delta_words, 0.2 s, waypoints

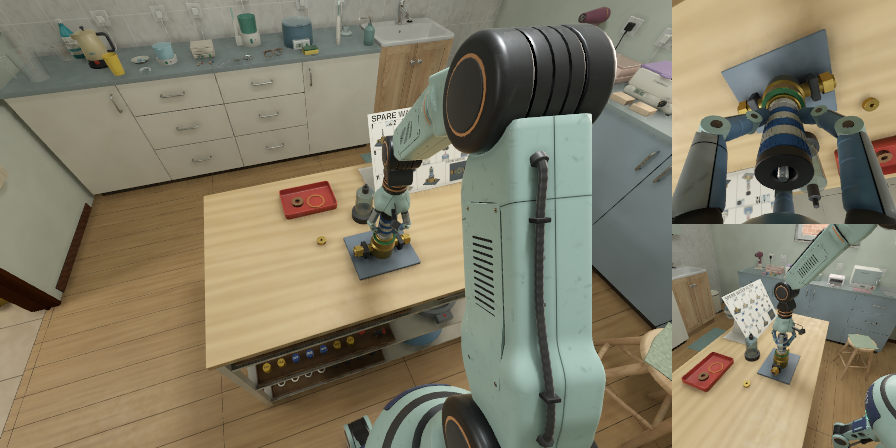R 142 620 500, 0 100 0, -84 0 54, 36, tips 0 -26 146, 23 13 146, -23 13 146. Base. Camera 1553, 0 77 63, 100 0 0

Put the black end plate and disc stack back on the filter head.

R down 11 tipaway 0 close 15t500513495i484491493m517490492 B500500500
